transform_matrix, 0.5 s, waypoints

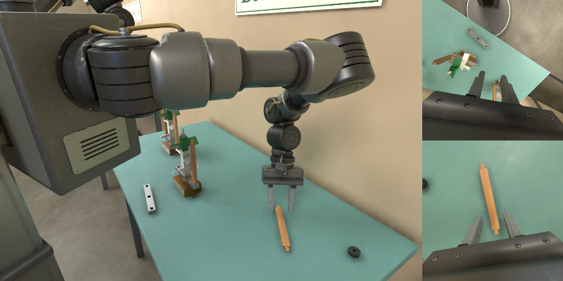R 410 -409 37, -30 -16 -94, -47 88 0, 46. L 331 73 331, 0 0 -100, 15 99 0, 34. Base. Camera -171 -559 531, 75 50 -43, 55 -84 -2
right matrix: -0.830 -0.467 -0.303 0.410 -0.438 0.884 -0.163 -0.409 0.344 -0.002 -0.939 0.037; gripper: 0.046
left matrix: -0.989 0.147 -0.002 0.331 0.147 0.989 0.000 0.073 0.002 0.000 -1.000 0.331; gripper: 0.034
base: 0.000 0.000 0.000

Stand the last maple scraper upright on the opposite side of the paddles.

right matrix: -0.830 -0.471 -0.300 0.407 -0.441 0.882 -0.164 -0.410 0.342 -0.004 -0.940 0.017; gripper: 0.029
left matrix: -0.989 0.146 0.004 0.330 0.146 0.989 -0.003 0.074 -0.004 -0.002 -1.000 0.331
